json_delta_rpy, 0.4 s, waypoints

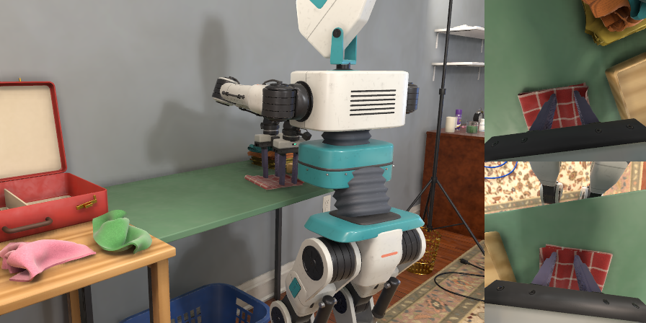R 355 3 15, 8 0 -100, 1 100 0, 44. L 480 2 15, -5 0 -100, -1 -100 0, 44. Base. Camera -975 870 421, 87 -44 -20, -45 -89 0

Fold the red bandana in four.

{"right": {"position": {"x": -0.2, "y": -0.7, "z": -3.9}, "grip": 0.39}, "left": {"position": {"x": -0.3, "y": 1.4, "z": -3.8}, "rotation": {"roll": 0.2, "pitch": 0.4, "yaw": 0.0}, "grip": 0.39}}
